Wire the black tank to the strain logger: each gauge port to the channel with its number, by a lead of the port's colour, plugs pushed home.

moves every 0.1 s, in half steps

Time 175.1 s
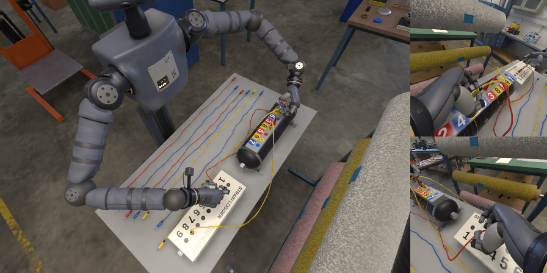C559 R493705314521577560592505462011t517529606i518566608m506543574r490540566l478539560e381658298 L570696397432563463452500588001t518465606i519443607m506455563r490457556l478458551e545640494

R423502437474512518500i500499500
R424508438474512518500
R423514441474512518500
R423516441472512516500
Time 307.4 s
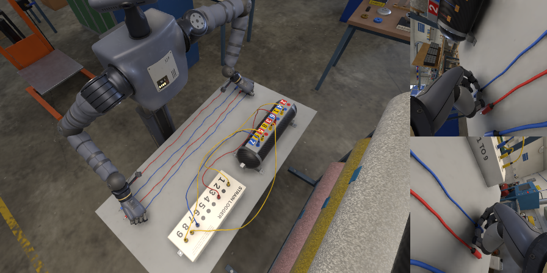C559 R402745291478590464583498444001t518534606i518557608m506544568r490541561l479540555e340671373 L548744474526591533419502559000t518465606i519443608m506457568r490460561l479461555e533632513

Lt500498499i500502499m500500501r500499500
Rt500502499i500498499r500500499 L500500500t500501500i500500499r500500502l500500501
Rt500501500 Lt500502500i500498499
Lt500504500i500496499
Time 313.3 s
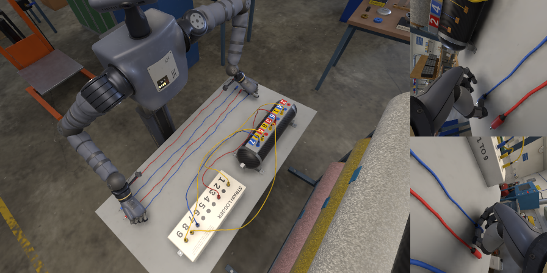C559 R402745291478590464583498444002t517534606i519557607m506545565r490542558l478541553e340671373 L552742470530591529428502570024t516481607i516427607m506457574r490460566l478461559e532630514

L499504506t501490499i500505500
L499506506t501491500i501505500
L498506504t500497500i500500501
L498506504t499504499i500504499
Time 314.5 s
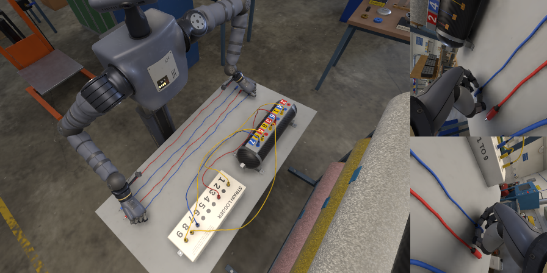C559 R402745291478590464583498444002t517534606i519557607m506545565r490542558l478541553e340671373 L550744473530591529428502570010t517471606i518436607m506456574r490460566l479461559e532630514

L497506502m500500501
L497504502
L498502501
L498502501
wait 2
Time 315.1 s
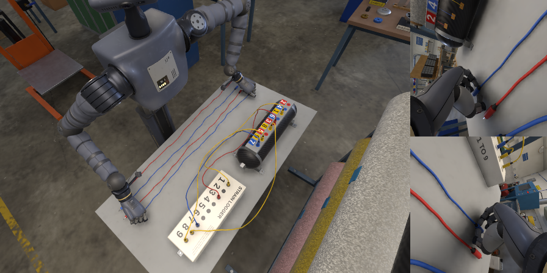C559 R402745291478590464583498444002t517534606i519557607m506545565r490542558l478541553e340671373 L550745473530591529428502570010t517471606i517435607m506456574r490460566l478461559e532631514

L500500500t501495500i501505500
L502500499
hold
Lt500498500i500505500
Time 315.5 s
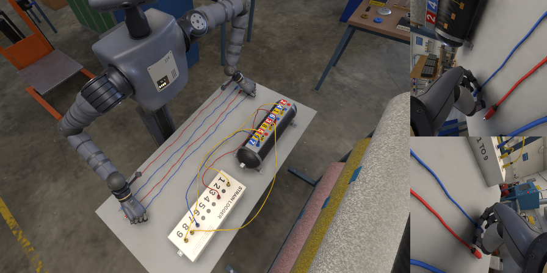C559 R402745291478590464583498444002t517534606i519557607m506545565r490542558l478541553e340671373 L550745473530591529428502570003t518466606i518439607m506456574r490460566l478461559e532631514

hold
Li500504500
Lt500502500i500501500
Lt500499499i500502499m500500498r500500498l501500499
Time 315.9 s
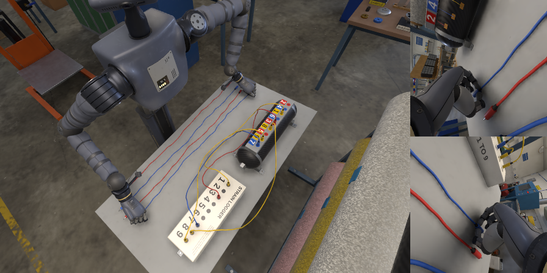C559 R402745291478590464583498444002t517534606i519557607m506545565r490542558l478541553e340671373 L550745473530591529428502570002t518466606i518442608m506456574r490460566l478461559e532631514

Rt501505498i501495498 Lt501497498i501503498m500500497r500500497l501500497
R500500500t502509496i502491495 L500500500t501492496i501507496m500500497r500500497
R502496499t502514493i502487492m500500499l500501499 L502496499t501490495i502509495m500500497r500500497
R505488494i502487492r499501499 L505486494t500495497i501505497m500500497r500500497l500500498
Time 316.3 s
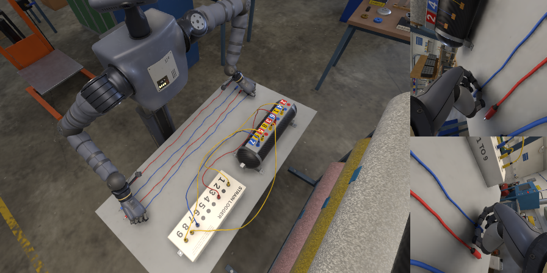C559 R403745291478591464583498444001t518535606i520557608m506545565r490542558l478541553e340671373 L550745473530591529428501570001t518465605i519443607m507456571r490460563l479461557e532631514

R510478490t501510495i500490494m500500498r499501498l500501498 L512476489t500495498i501506498m500500497r500500497l500500498
R521468485t501506498i500493497 L521462481m500500497r500500497l500499498
R534460482t501506497 L530450472m500500497r500500497l500499498
R544454480504498499500i501493497 L535440462498500504500m500500497l500499498
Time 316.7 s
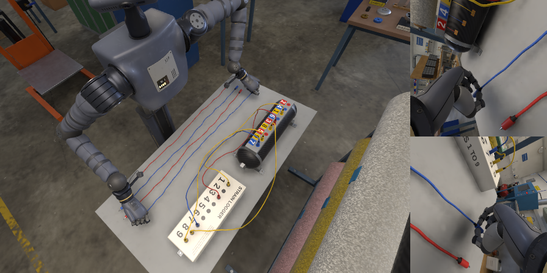C559 R408737287478591464583498444001t518535607i520556608m506545563r490543556l478542551e340672369 L555735468530591529428501570001t518465606i519443608m507456567r490460559l479460554e530626517

R554450480508496497500 L541432453495502506500
R564446483515496494500 L540428449491504511500m500500497r500499498l500499498
R570448489522494493500 L538426445486504519500
R574448495525492490500 L535424442483506521500
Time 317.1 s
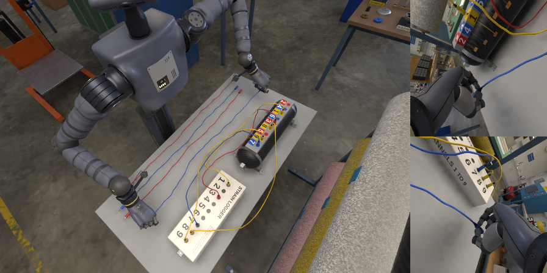C559 R423725285483595475585501447001t518534607i518556608m506545563r490543556l478542551e342671352 L564719456520596521430499572001t518465606i518443608m507456563r491459557l478458551e524619521

R576448501527492489500 L534424440481506522500m500499499r499498499
R577448506528492488500t500508496i502492495 L531426443483506524500
R577450510531492489500 L527428443481506525500
R578452515533490487500t500509495i502491494 L521432442480506528500
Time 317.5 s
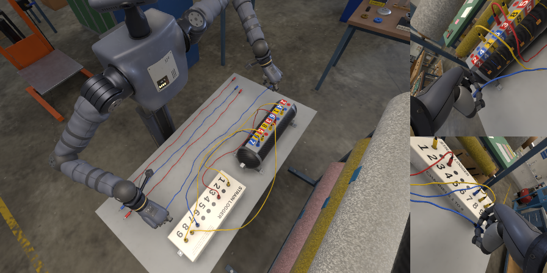C559 R438716287491599493588505452001t518535607i519556608m506545563r490543556l478542551e348670333 L569705445506599508433498575001t518465606i518443608m507455563r490458556l478458551e523615522

R578454519533490487500t501511494i502490493 L518434442479506529500
R578458522533490487500t501512494i502488493 L517438443479508529500
R575462524531490486500t501513493i501487491 L513442445479508529500
R573466525531492486500 L510448447479506529500
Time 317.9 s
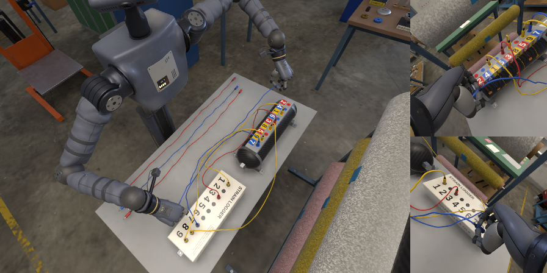C559 R457705293501598520592507462000t518535606i519556608m506545563r490543556l478542551e359670320 L572689430482598491439496579001t518465606i518443608m507455563r490458556l478458551e527618520

R571470526533492487500t502512494i503488492 L508452448478506527500
R569476526534490486500t501507497i500492495m500500499r500501499 L508458451478508527500
R566482525533490485500t501506498i501493496 L507466454479508529500
R561488526533490487500t501505498 L508474456480506528500
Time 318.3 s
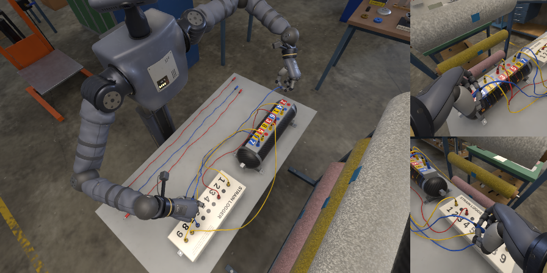C559 R473700300508589544595506471001t518535606i519556608m506545562r490543556l478542551e373675315 L573680419461589478444496583001t518465606i518443608m507455563r490458556l478458551e533622514

R559494523533490487500 L508484458480506528500t501494498i501507497r500499500
R555504520533492487500 L507494461479506529500
R551516518531492486500 L507504464479506529500
R546532514530490487500 L508522466479506526500
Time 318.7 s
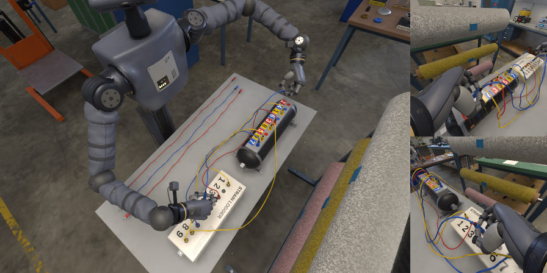C559 R485702305512575565598503479001t518535606i519556608m506545562r490544556l478542551e386681315 L574679410442575467449498586001t518466606i518444608m507455563r490457556l478458551e539628507

R543548510531492489500 L510540469481506525500
R532560505523494491500t501506497 L509556477485504520500
R520564501513496494500t501508497i501491495 L507562485492502513500
R509554499505498497500t501509496i502490494 L503554493496502505500t501492496i502508495
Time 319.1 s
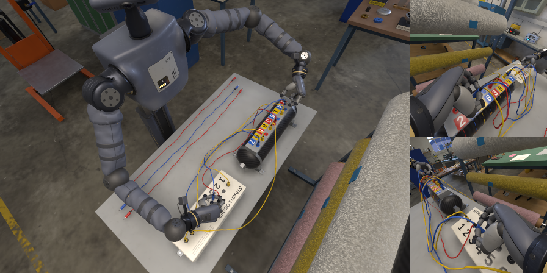C559 R491714307512563577599500484001t518535606i519556608m506545562r490544556l478542551e397686318 L576691405432563463452500588001t518466606i518444608m507455563r490457556l478458551e544638498

R502542499t501511495i502489493 L499540498t501493497i502507495
R499524498t501510495 L498522501i501506496
Rt501505498i496494495
Ri494494495
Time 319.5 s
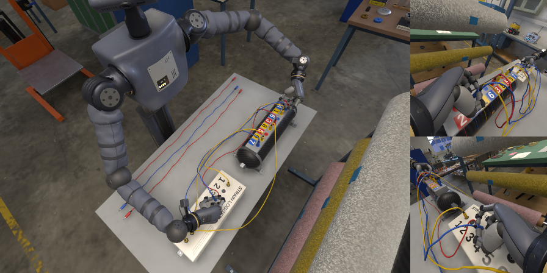C559 R491718306512563576599500484000t517535606i522556608m506545562r490544556l478542551e399687319 L576695405432563462452501588001t518465606i518444608m507455563r490457556l478458551e544641496

Rt503505498
Ri500493496
hold
R498498501
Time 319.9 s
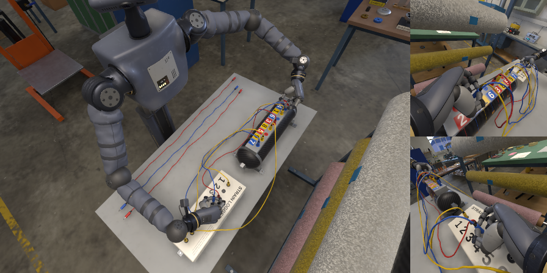C559 R491718306512563576599500484001t519534606i520556608m506545562r490544556l478542551e398687319 L576695405432563463452500588001t518465606i518444608m507455563r490457556l478458551e544641496

L498498501
hold
hold
hold
R502510499 L508506502
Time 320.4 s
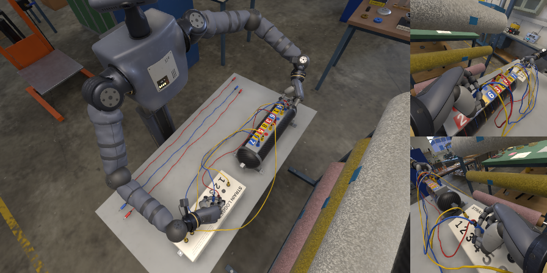C559 R491718306512563576599500484001t519534606i520556608m506545562r490544556l478542551e398687319 L576695405432563463452501588001t518465606i518444608m507455563r490457556l478458551e544641496

R503520498 L514510503501500502500
R504516499503500501500
hold
R499500498500500500500 L500500500
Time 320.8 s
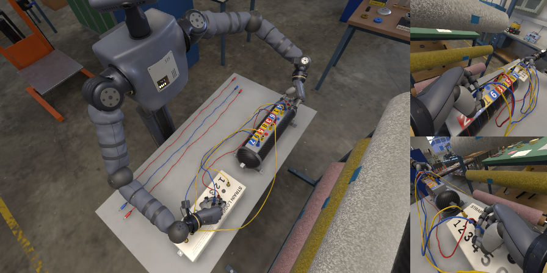C559 R492721306512562577599501484001t519534606i520556608m506545562r490544556l478542551e400687320 L578696405431563463452500588001t518465606i518444608m507455563r490457556l478458551e545642494

hold
hold
hold
L502500499
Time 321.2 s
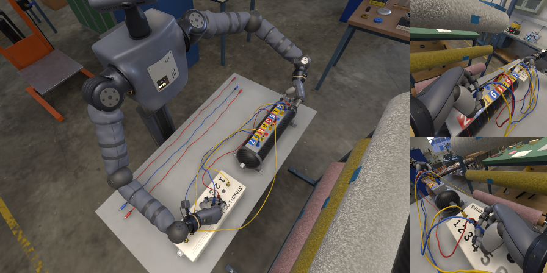C559 R492721306512563577599500484001t519534606i520556608m506545562r490544556l478542551e400687320 L578696405432563463452500588001t518465606i518444608m507455563r490457556l478458551e545642494

hold
R498500501
L500500500
hold
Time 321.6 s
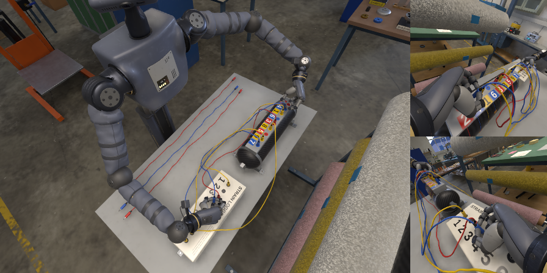C559 R492721306512563577599500484001t519534606i520556608m506545562r490544556l478542551e400687320 L578696405432563463452500588001t518465606i518444608m507455563r490457556l478458551e545642494

hold
hold
L497502499500498500500
R501504497499500498500 L498504501
R501506497 L501504502t500494498
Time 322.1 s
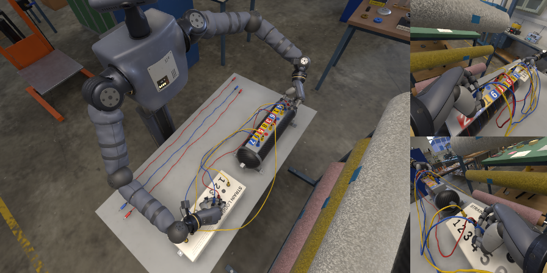C559 R492722306513563577599500484001t519534606i520556608m506545562r490544556l478542551e400687320 L578697405432563462451500587001t518465606i518444608m507455563r490457556l478458551e544642494

R499506498 L501506502
R500506500 L500508500
R500504500
hold
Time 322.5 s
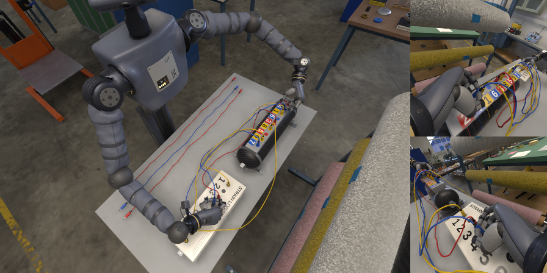C559 R492722306513563576599500484001t519534606i520556608m506545562r490544556l478542551e400687320 L578698405432563462451500587001t518465606i518444608m507455563r490457556l478458551e545643494

Li501507496
Rt500508497
Rt501508496i501492495m500500501 Lt501491496i502509494
R499502496503500501500t501513493i501488492r500499501l501500501 Lt501486493i503513491m500500501
R498500494504500499500t502517491i502485490 Lt502482490i504517488
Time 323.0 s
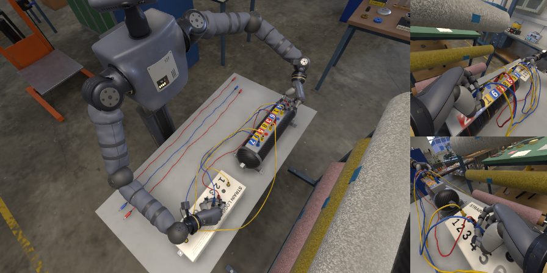C559 R492722305513562577599500484001t520535606i521556608m506545563r490543556l478542551e400687320 L578698405432563462451500587001t518465606i519443608m507455563r490457556l478458551e545643494

R499500491506500498500t502519489i502483488 L504500502498500501500t502480489i504518486
R498500489t502520488i503481486 L508500504496500505500t503479487i505520484m500500499
R497502488504500499500t502521487i504480485r500501499 L509500506497500507500
R497502488504500499500l500500499 L510500508497500507500t502479487
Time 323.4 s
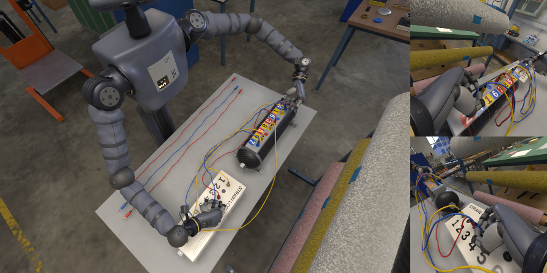C559 R492722304513559579599500484000t520535607i519556608m506545563r490543556l478542551e402687319 L579698406430560461452500587001t519465607i519443608m507455563r490457556l478458551e545644493

R495502489504500499500 L511500509
R494502487504500499500 L510502508498500504500
L506502508e498514497
R495502496 Le496512501
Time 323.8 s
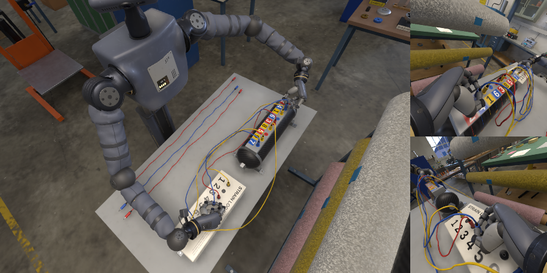C559 R491722302513557581599499484000t521535607i519556608m506545563r490543556l478542551e403686318 L581698407428557460452501588001t519465607i519443608m507455562r490457556l478458551e545646492

R496502498 L502504503
R498502497 L501504502
R496504498 L499506503
R494506499 L498506504
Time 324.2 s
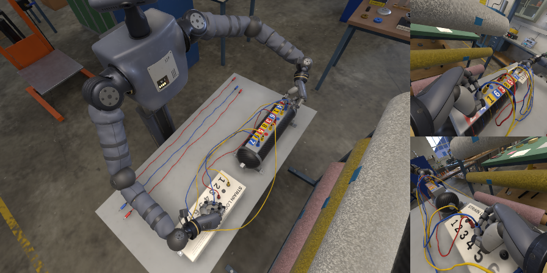C559 R491723302513558581599499484000t521535607i519557608m506545563r490543556l478542551e403686318 L581698407428557460452501588001t519465607i519443608m507455562r490457556l478458551e545646491

R494506499 L498506504
R496508498501500502500 L499508503
L499508503
R494508499 L498508504
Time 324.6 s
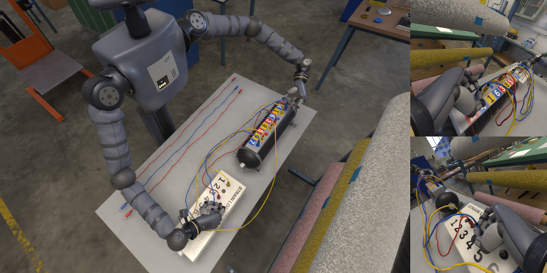C559 R491723302513558581599499484000t521535607i519557608m506545563r490543556l478542550e404686318 L581699408429557460452501587001t519465607i519443608m507455562r490457556l478458551e544647491

Rt500521486i505479483
hold
hold
hold
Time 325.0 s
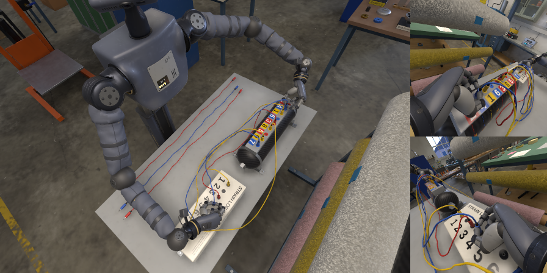C559 R491723302513558580599499484000t521535607i518557608m506545563r490543556l478542550e403686318 L581699408428557460452501587001t519465607i519443608m507455562r490457556l478458551e544647492

hold
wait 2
Rt499521486
R494506499t499511494i503488493 Lt500488494i502512493
R497502499t501500500i500499500 L498500501t501500500i500501500
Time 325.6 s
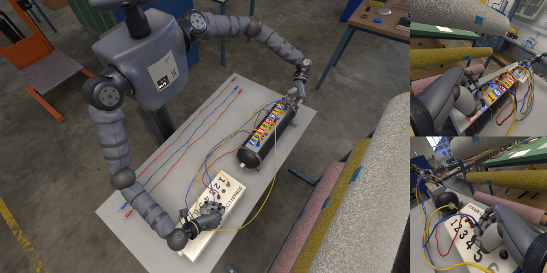C559 R491723302513558580599499484001t521535607i518557608m506545563r490543556l478542550e403686318 L581699408428557460452501588001t519465607i520443608m507455562r490457556l478458551e544647492

R500500500t500498500i500501500 L499498498t500502500i499499500
Rt501497500i500503500 Lt500504501i498497500
R502498499494500502500t500496500i499504500 L501498497504500492500t500504501i499497499
R500494500479500505500t500497500i500503500 L499494498511500480500t500502500
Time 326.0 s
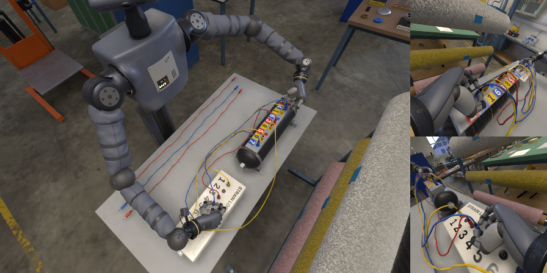C559 R491723302512562578599500484006t521531607i518560609m506545563r490543556l478542550e403686318 L581699408431561462452500588006t519469608i519440608m507455562r490457556l478458551e544646492

R498490501467500505500 L500490500515500473500
R498490504465500505500t499501499i500502499m500499505r500500503l500499501 L498488501517500469500t499499499i499498500m500501505r500502503l500501501
R499488503465500505500t498502499i500501499m500500506r500498506l501498505 L497490499518500466500m500501506r500503504l501502505
R498490501465500505500t497502499m500500506r500498504l500498504 L499492498518500466500m500499507r500502506l500501504
